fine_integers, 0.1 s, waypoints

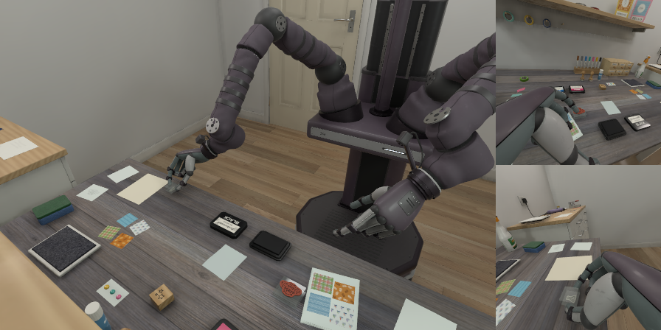R 707 -436 29, 70 -8 -71, -12 -99 0, 13, tips 15 20 139, 15 60 140, 7 35 74, -9 33 65, -22 32 58. L 687 118 144, 0 -68 -73, -100 0 0, 58, tips 15 9 140, 15 -94 140, 7 -35 80, -9 -32 70, -22 -32 63. Camera 1206 244 612, -67 -50 -54, -58 82 -4
70654,-43628,2918,28556,-1657,11863,1255,1539,2033,13913,1539,6032,13993,686,3542,7450,-890,3287,6468,-2221,3228,5833,68722,11770,14444,17796,-17814,7037,5833,1525,889,13986,1541,-9360,14028,657,-3527,8009,-871,-3235,6997,-2209,-3203,6265

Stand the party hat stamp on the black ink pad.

70891,-40596,7222,28601,-1506,11877,0,1621,3239,13705,1648,4912,13663,686,3542,7047,-889,3370,6159,-2221,3322,5539,68723,11765,14464,17774,-17778,7040,5832,1545,981,13948,1536,-9413,14029,659,-3528,7981,-867,-3255,6915,-2201,-3196,6214
